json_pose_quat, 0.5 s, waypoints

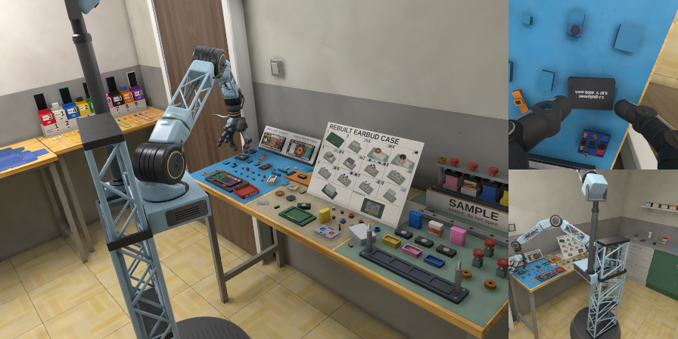R 585 624 66, -1 -1 -100, -43 90 -1, 48, tips 0 -37 176, 30 124 157, 0 35 178, -30 124 157. Camera -138 -1312 851, 34 85 -41, 90 -42 -12
{"arm": {"position": [0.585, 0.624, 0.066], "rotation": [0.008, 0.220, -0.976, 0.005], "gripper": 0.048, "thumb": [0.000, -0.037, 0.176], "index": [0.030, 0.124, 0.157], "middle": [0.000, 0.035, 0.178], "ring": [-0.030, 0.124, 0.157]}}

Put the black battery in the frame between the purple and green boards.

{"arm": {"position": [0.587, 0.626, 0.038], "rotation": [0.003, 0.224, -0.975, 0.001], "gripper": 0.049}}
